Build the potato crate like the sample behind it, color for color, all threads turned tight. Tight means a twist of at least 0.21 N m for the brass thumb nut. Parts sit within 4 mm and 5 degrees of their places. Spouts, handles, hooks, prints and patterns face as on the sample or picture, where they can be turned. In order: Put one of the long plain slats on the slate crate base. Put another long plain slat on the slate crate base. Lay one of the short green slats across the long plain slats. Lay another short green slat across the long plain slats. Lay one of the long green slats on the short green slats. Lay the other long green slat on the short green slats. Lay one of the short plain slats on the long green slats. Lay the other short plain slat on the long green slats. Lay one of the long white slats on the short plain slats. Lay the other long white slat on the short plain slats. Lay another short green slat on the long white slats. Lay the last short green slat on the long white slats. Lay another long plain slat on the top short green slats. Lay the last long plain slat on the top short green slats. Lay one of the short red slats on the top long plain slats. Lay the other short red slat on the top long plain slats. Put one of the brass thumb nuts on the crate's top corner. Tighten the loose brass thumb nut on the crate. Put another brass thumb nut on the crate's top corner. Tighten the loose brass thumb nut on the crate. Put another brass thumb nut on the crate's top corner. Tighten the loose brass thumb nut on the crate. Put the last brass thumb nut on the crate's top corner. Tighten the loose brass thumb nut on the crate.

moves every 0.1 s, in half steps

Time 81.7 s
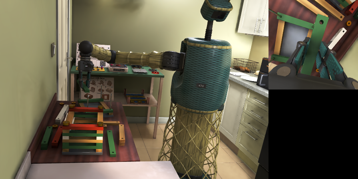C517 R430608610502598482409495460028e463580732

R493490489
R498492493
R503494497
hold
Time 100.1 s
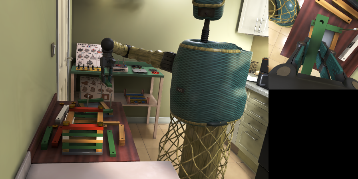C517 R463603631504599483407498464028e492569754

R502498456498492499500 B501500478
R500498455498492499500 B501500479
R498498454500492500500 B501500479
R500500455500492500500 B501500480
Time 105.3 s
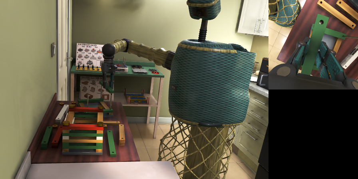C517 R467612626505599484408498460028e488558753

R501516498
R501510498
R500506500
hold
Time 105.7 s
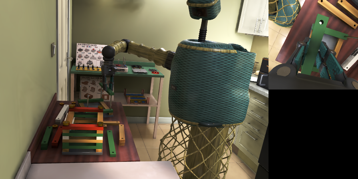C517 R467615626505599484408498460028e488558753

hold
hold
R505500498502500507500
R507504498502500511500
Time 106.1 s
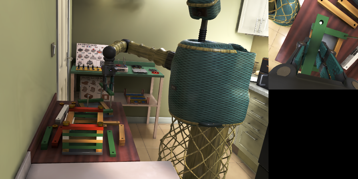C517 R467615626502599484409496460028e488558753

R505516498
R501528498
R499540497500500494500
R496544499497500490500
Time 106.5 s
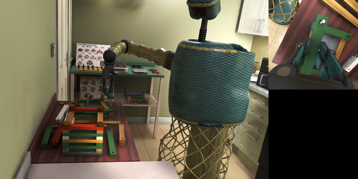C517 R467622626503599484409497460028e487560753

R498552499
R500558500e499524502
R500558500500500500500
R501552498
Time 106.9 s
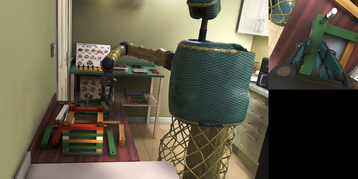C517 R467635626505598483409498460028e487564753

R501538498
R501526498
R500516500
R500508500
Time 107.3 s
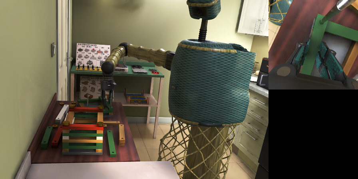C517 R467640626505598483409498460028e487566752

hold
R501502498
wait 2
R501502498500500500511
hold
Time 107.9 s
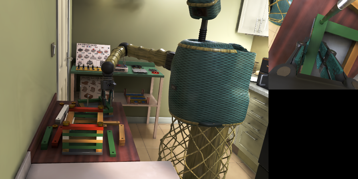C517 R467641626505598483409498460035e486566752

hold
hold
R500490500500500500497
R500478500
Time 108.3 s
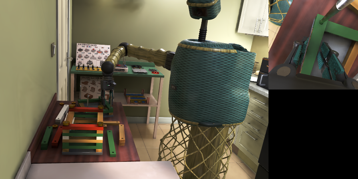C517 R467639626505598483409498460036e486566752

R501458498
R503434499
R502414494
R504402484e492476488
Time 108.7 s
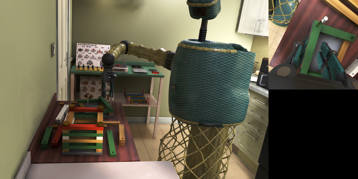C517 R467624625505598483409498460036e487561753

R508406460500502500500
R513426432500504500500
R517452408500506500500
R520478394500506500500
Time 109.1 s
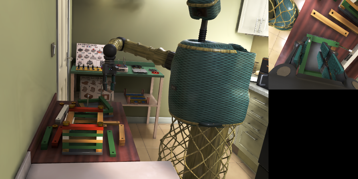C517 R470610609504598483407497463036e478554742

R522494391499506502500e430478397
R522500391499506502500e434484392
R521500393499508502500e441484390
R522500391497508501500
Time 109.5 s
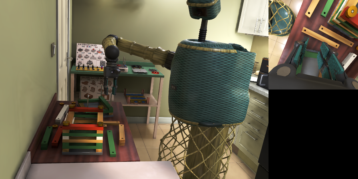C517 R474609585502599483405496468036e463549718

R522500389497506501500
R522500391497506501500
R522500391497506501500e468492381
R522500391497508501500
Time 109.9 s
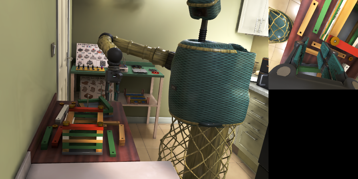C517 R478609561501598483404496473036e453545692

R520500390497508501500
R520500390499506502500
R522502391499506502500e490498383
R521502393497508501500
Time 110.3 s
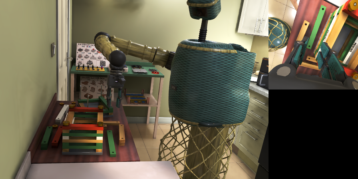C517 R482610537499599483403495478036e450543665

R519516398497506501500
R515540408499506502500
R512558428
R505568457497502501500e498538459
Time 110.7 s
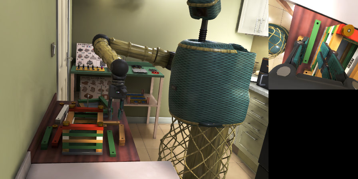C517 R485617520498599483402494481036e450545643

R502562484e496542482
R499546497
R500530500
R502518501
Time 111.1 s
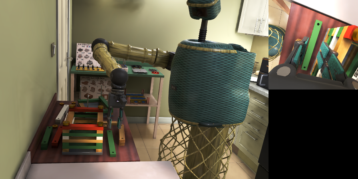C517 R486628518497598482402494482036e449551640

R500508500
hold
hold
hold
R500514496
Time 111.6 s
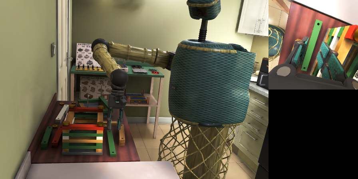C517 R486629518497598482402494482036e449552640

R498530493500502500500
R498552489
R499568485500502500500
R498572489e499542485
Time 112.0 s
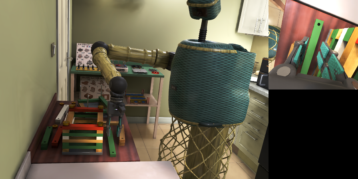C517 R485639515497598482402494483036e449557637

R498566493e499540491
R497550497e498532493
R498532499
R500520500
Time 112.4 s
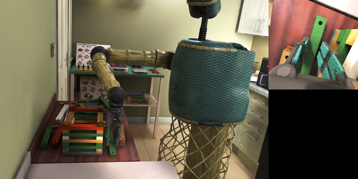C517 R484650514497598482402494483036e449564635

R502516501
hold
R500500500
R500498500500500500464
